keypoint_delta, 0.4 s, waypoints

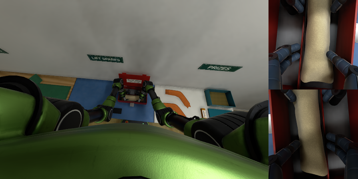R 37 964 309, -37 93 7, 10 -3 99, 58, tips 0 -38 145, 12 37 147, -12 37 146. L -72 964 321, 38 93 -1, -10 3 -99, 58, tips 0 38 145, 12 -37 147, -12 -37 147. Base. Camera 1014, 0 92 39, 100 0 0

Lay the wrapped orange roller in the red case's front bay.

R500464498500501498501499507t500498500i500501500m500500500 L495463491502506515502493523t500503501i500500500m500500500 B500500500
